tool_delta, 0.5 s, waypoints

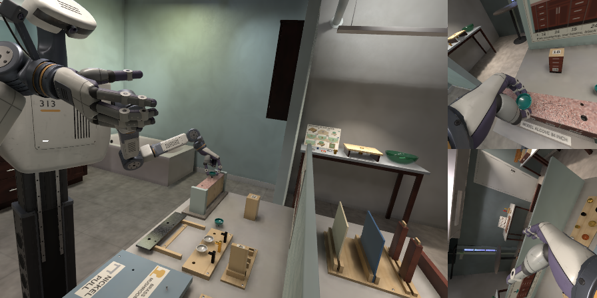R -146 14 440, 88 -12 46, 46 43 -78, 96, tips 15 -12 123, 21 106 124, 4 106 125, -13 107 122, -28 104 102. L -13 426 1178, 9 95 -29, -96 1 -28, 32, tips 15 -23 124, 24 -70 125, 6 -71 125, -10 -43 56, -22 -41 51. Base. Camera 579, 3 24 97, 99 -11 0

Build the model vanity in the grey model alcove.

R500500500 L498500506500500500486t501483496i499508498m499509497r500501500l501500500 B500501500
